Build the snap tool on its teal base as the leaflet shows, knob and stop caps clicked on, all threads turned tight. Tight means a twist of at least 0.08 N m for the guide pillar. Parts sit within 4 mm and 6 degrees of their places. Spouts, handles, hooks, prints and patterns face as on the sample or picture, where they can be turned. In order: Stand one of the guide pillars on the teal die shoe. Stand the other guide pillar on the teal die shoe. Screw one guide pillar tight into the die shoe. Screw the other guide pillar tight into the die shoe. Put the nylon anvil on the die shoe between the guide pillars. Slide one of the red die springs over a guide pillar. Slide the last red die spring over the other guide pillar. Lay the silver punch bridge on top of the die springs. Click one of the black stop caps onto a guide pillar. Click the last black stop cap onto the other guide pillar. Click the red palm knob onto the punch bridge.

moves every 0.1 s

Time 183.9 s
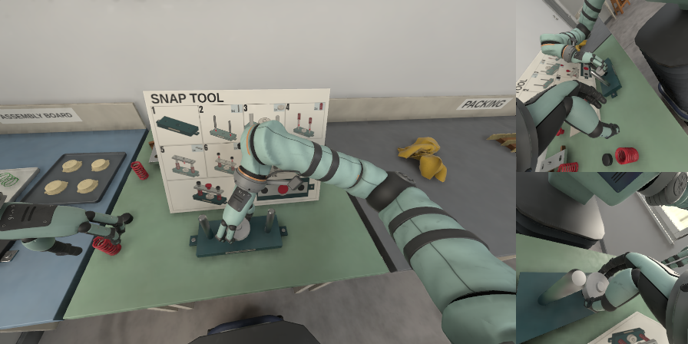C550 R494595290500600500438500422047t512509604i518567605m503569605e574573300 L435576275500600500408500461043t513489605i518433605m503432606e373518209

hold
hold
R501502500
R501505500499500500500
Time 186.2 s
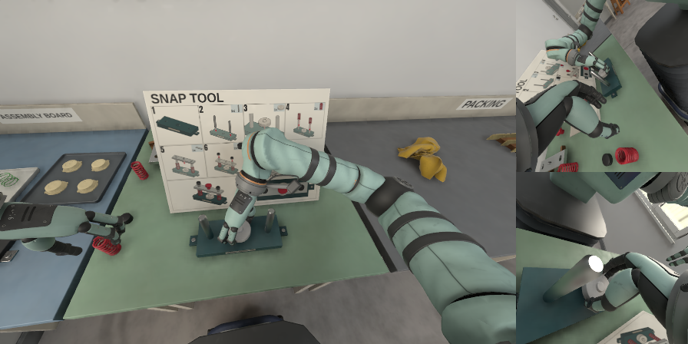C550 R494599290500600498438498422047t512509604i518567605m503569605e574576299 L435576275500600500408500461043t513489605i518433605m503432606e373518209

hold
R502499500
R502500500
R501501499
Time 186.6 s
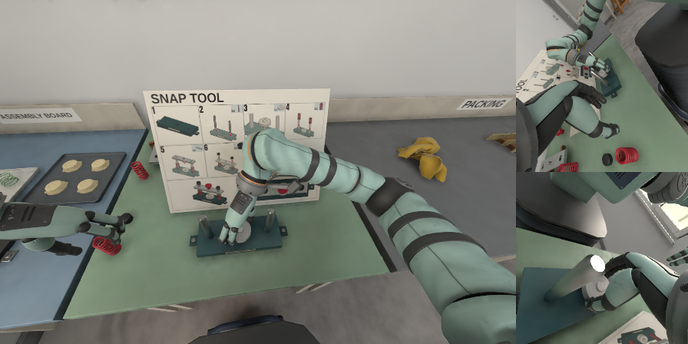C549 R494599290500600498438498422047t512509604i518567605m504569605e575576299 L435576275500600500408500461043t513489605i518433605m503432606e373518209

R501503499
R501505499
R501504499
hold
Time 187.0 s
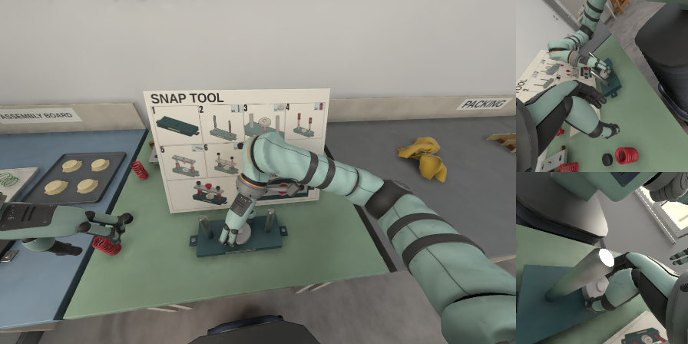C549 R494601290500600498438498422047t512509604i518567605m504569605e574577298 L435576275500600500408500461043t513489605i518433605m503432606e373518209

hold
Rt501507500i500495500m500497500
Rt500501500i500500501m500499500
Rt500499500i500501500m500501500
Rt500499500i500502500m500502500
Rt500498500m500502500
Rt500497500i500503500m500503500
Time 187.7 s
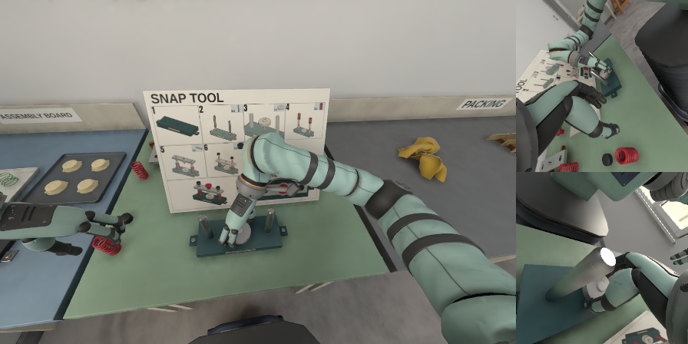C550 R494602290501600498438498422051t512507604i518570605m504571605e574578298 L435576275500600500408500461043t513489605i518433605m503432606e373518209

Rt500492500i500509500m500508500
Rt500491500m500507500
Rt500495500
Rt500499500
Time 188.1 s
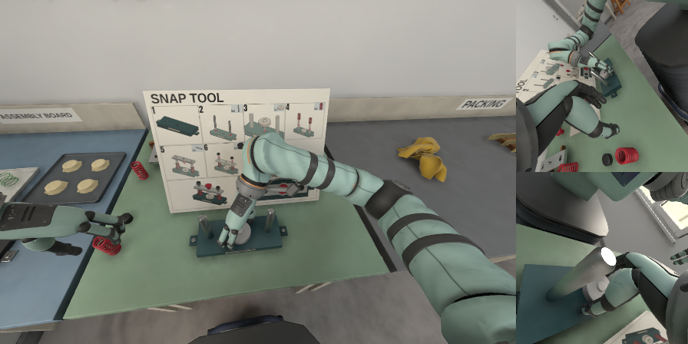C550 R494602290501600498438498422067t512499604i518578606m504578605e574578298 L435576275500600500408500461043t513489605i518433605m503432606e373518209

R501494499 L500501503500502500500t500501500i500498500m500499500
R501486499 L498506509500504499500
R501477500 L492512513500508499500
R501468500e497482508 L484519514499512500500t500501500
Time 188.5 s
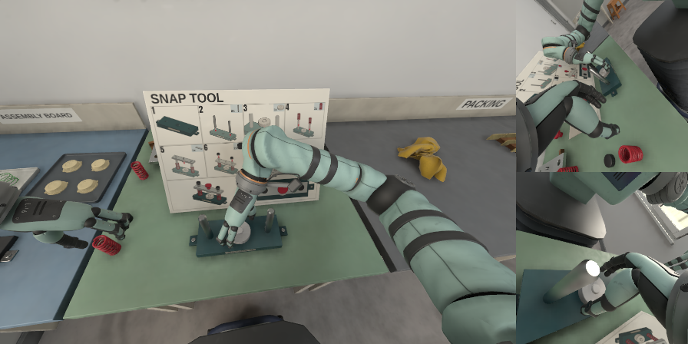C549 R494596290500600498438499422067t512499604i518579606m504578605e574574300 L433579279501600500405501468045t513489605i518431605m503432605e370524214

R504460499500501500500 L478517510499513500500
R509454498501502500500 L472508503501513501500
R519456497502503500500 L476504498502510501500
R533466496504505499500 L488506497501506501500
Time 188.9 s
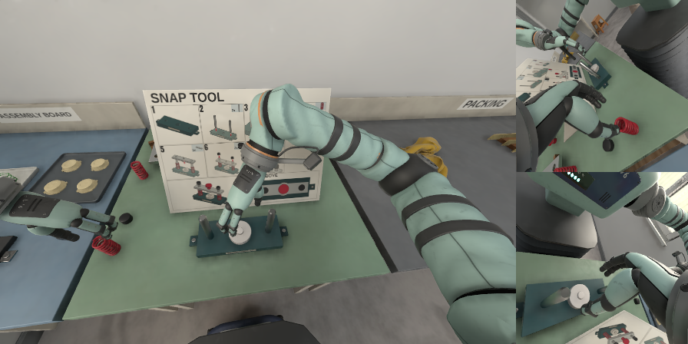C550 R499578290500600500436500423067t512499604i518579606m504579605e578560303 L423585281501600500401501486046t513490605i518431605m503431605e369528216

R543483497504506500500 L496507498
R548502499503506503500e550507477 L500505500500501501500
R549516502502506504500e552518469 L501502500
R548523507499507503500e549519464
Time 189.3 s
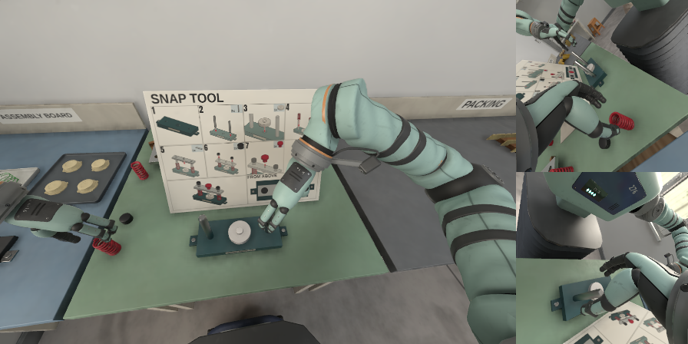C550 R518577290497600506429502430067t512499604i518579606m504579605e599561293 L421588282500600500401500489046t513490605i518431605m503431605e369530217

R544525510497507501500
R541523512497507498500
R534519512497507496500
R523514509498505496500
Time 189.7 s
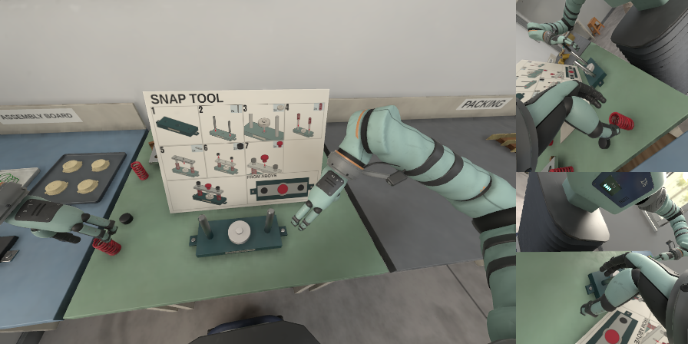C549 R535587295498600501421499438067t512499604i518579606m504579605e614564280 L421588282500600500401500488046t513490605i518431605m503431605e368530217

R513508505499503498500 L500499499
R506502501499501499500
hold
R500499499
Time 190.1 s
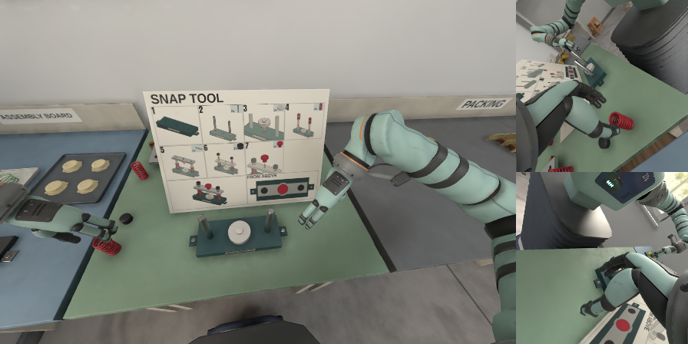C549 R539589296500600500420500440067t512499604i518579606m504579605e616564277 L421588282500600500401500488046t513490605i518431605m503431605e368530217

hold
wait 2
R500499499 L501498499
hold
L501499498
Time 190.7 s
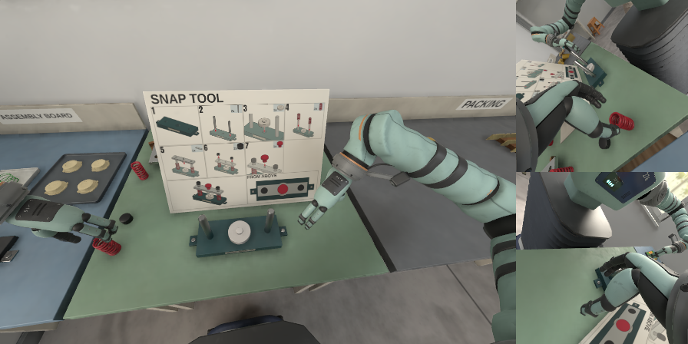C549 R538589296500600500420500440067t512499604i518579606m504579605e616564278 L421588282500600500401500488046t513490605i518431605m503431605e368530217

hold
hold
L499507499
L498515499
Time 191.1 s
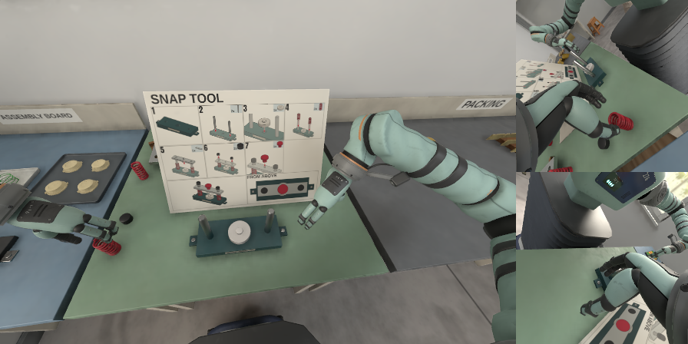C549 R538589296500600500420500440067t512499604i518579606m504579605e616564278 L421590282500600500401500488046t513490605i518431605m503431605e368531217

L498515499
L499512499
L500507499
hold
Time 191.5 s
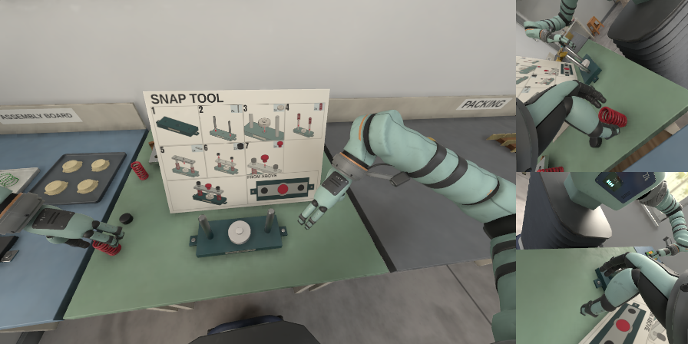C549 R538589296500600500420500440067t512499604i518579606m504579605e616564278 L421596282500600500401500488046t513490605i518431605m503431605e368533218

hold
Lt500497500i500503500m500503500
Lt500492500i500508500m500509500
Lt500488500i500512500m500512500
Lt500489500i500512500m500513500
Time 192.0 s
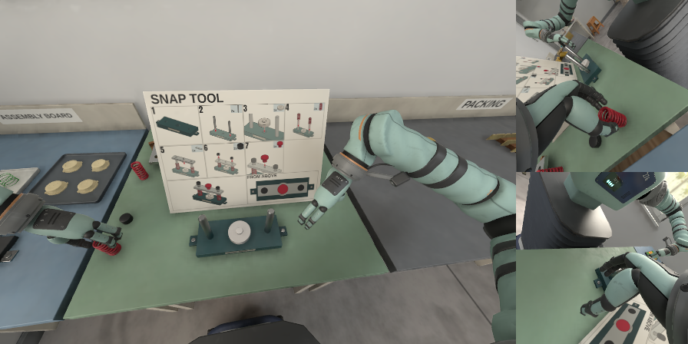C549 R538589296500600500420500440067t512499604i518579606m504579605e616564278 L421596282500600500401500488032t513483605i518438605m503439606e368534218

Lt500491500i500505500m500506500
Lt500499500i499505500m500504500
Lt500496498i499502499m501502498
Lt500492497i499505498m501503498
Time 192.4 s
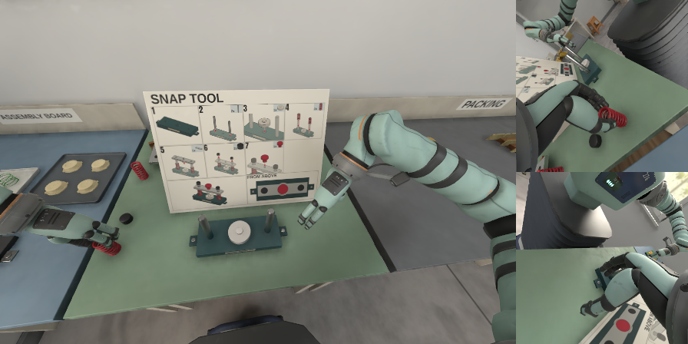C549 R538589296500600500420500440067t512499604i518579606m504579605e616564278 L421596282500600500401500488022t513479605i518445605m503445606e368533218

Lt501487496i500506498m500504498
Lt500492498i500503499m500503499
hold
hold
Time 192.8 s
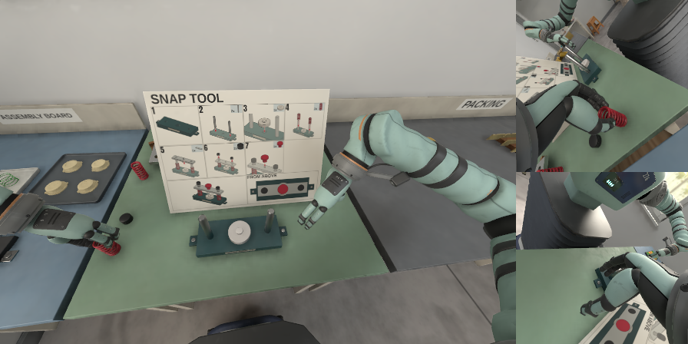C549 R538589296500600500420500440067t512499604i518579606m504579605e616564278 L421596282500600500401500488021t513478604i518445605m503444605e368534218

R499494506501503500500 L503490499
R497489513501506500500 L507480500
R496484521500509500500 L518474502
R496480528500511500500 L529471504
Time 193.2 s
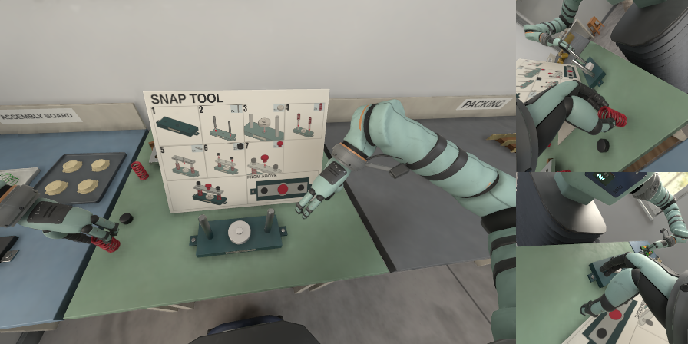C549 R537585302500600500415500447067t512499604i518579606m504579605e614562280 L425589282499600500401499488021t513478604i518445605m503444605e368533219

R496479530500511500500 L536470506i500505499m500504499
R497481528501511500500 L539470507t500491498
R499486521501508500500 L541471506t501490497i500506498m500505498
R500491513501505501500 L542472505
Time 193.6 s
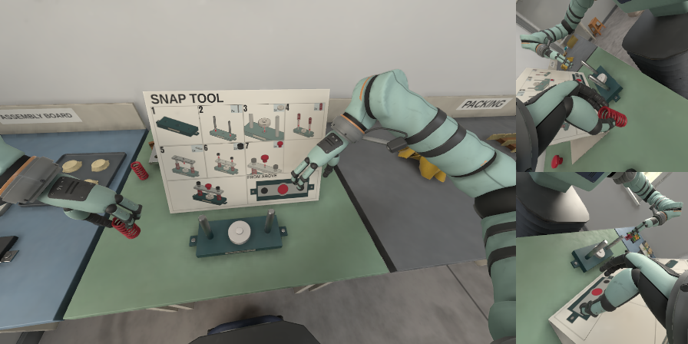C549 R536578314501600500408500461067t512499604i518579606m504579605e611557285 L442576285499600500401499489020t513478604i518445605m503444605e369540233

R500494506501503501500 L543473504t501489497i499507498m501506498
R500497501500501500500 L543474503
L544476503
L545479502
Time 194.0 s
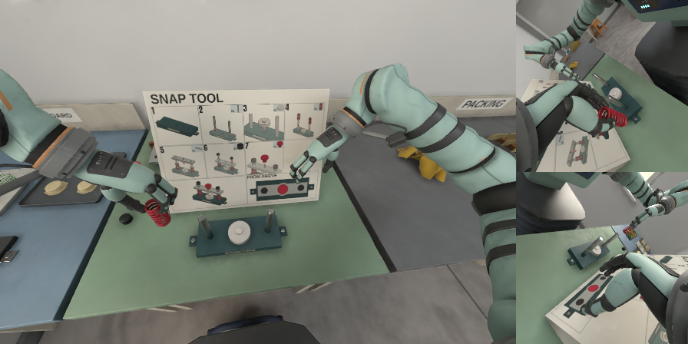C549 R536577316500600500407500463067t512499604i518579606m504579605e610557285 L461565287499600500401499489020t513478604i518446605m504445605e377540252

L547482502
L548486502
L548490503
L548492504
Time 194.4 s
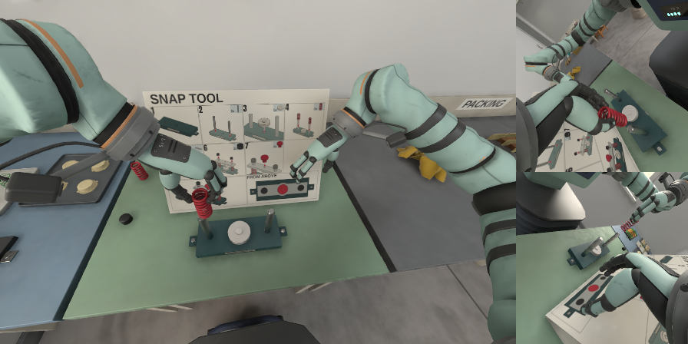C550 R536577316500600500407500463067t512499604i518579606m504579605e610557285 L482560289499600500401499489020t513478604i517446605m504445605e392536270

L548495505
L548499506
L545503505
L538506505
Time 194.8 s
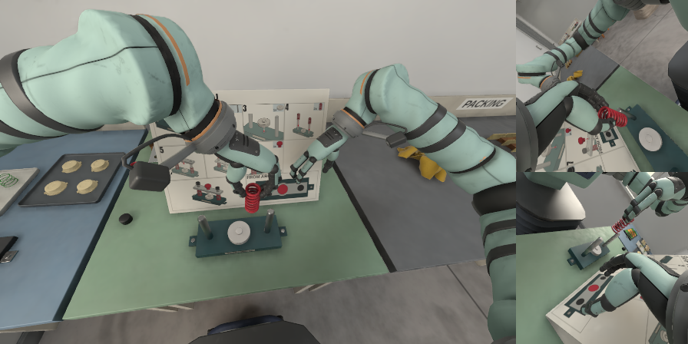C550 R536577316500600500407500463067t512499604i518579606m504579605e610557285 L503559291499600500401499489020t513478604i517446605m504445605e410533282

L525508503
R499498498 L512509501
L503507501t500491498i500505499m500505498
L500504500t500493499i500504500
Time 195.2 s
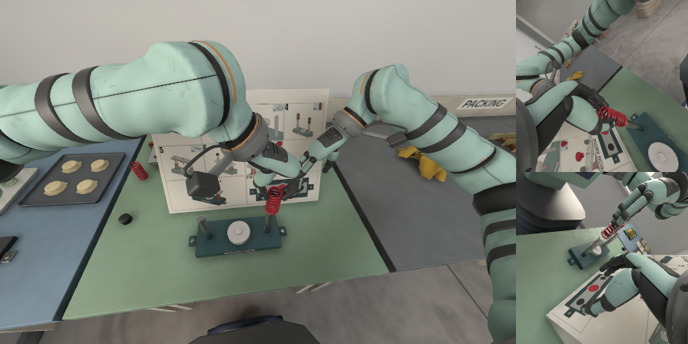C550 R535577316500600500407500463067t512499604i518579606m504579605e610557285 L510563292499600500401499488020t513478604i518445605m504445605e417535285

L499501499
Li500504499m500504499
Lt500492498
hold
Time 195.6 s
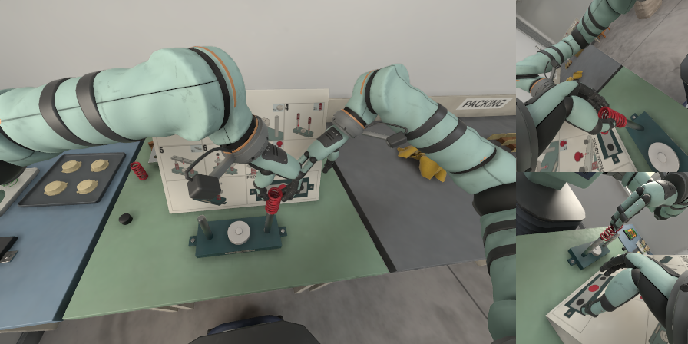C550 R536577316500600500407500463067t512499604i518579606m504579605e610557285 L511564292500600500401500488021t513478604i518446605m503445605e417536286

hold
hold
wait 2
R498498499 L498498498
hold
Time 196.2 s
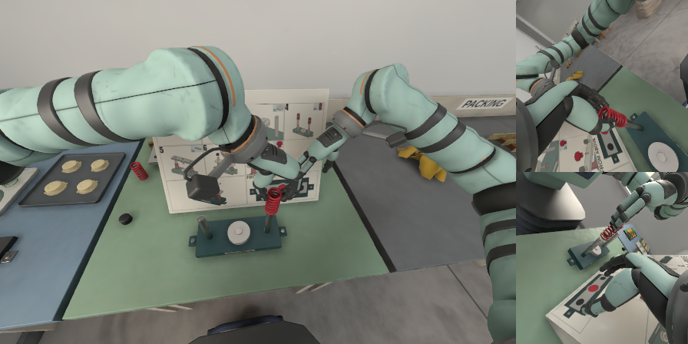C550 R535577316500600500407500463067t512499604i518579606m504579605e610557285 L510564292500600500401500488020t513478604i518446605m503445605e416536285

hold
hold
L499500499501500499500
L499500499501500498500
L498500498501500498500
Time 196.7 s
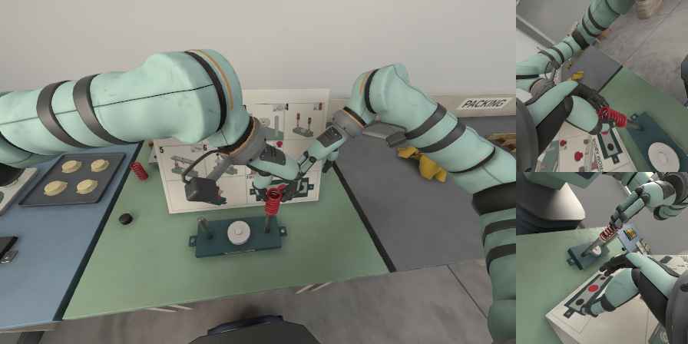C550 R535577316500600500407500463067t512499604i518579606m504579605e609557285 L510564292501600501401501488020t513478604i518446605m503445605e416537285

L498501498502500498500
L499501498
L499502499
L499503499
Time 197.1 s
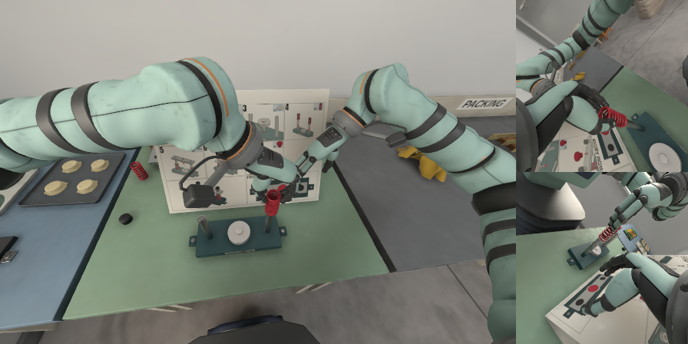C550 R535577316500600500407500463067t512499604i518579606m504579605e610557285 L510565292503600502401503489020t513478604i518446605m503445605e415538285

L500504499
L500510499
L499518499
L499524498
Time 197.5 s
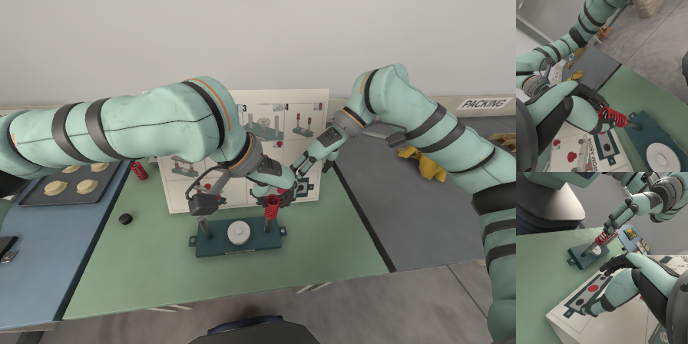C550 R535577316500600500407500463067t512499604i518579606m504579605e609557285 L510571292503600502401503488020t513478604i518446605m503445605e414542285

L499529498
L499531499
L499529499
L499522498
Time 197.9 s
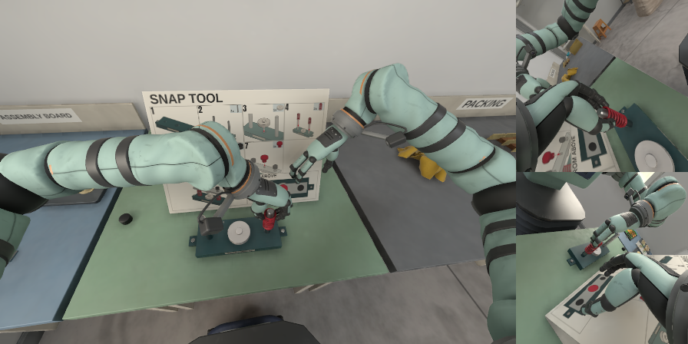C550 R535577316500600500407500463067t512499604i518579606m504579605e610557285 L510585292503600502401503489020t513478604i518446605m503445605e414552285

L499515498
L500510499
L500506499
L499502499
